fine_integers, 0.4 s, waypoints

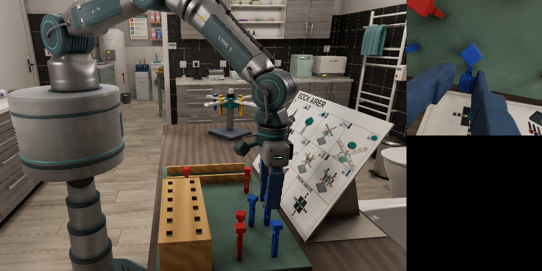R 372 -619 77, 1 0 -100, 44 90 0, 27. Base. Camera -20 -1060 413, 43 85 -31, 89 -46 -1
37176,-61890,7665,7123,30498,42,2684,0,0,0

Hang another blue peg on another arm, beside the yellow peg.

37203,-61952,7720,7130,30531,-81,0,-4,0,0
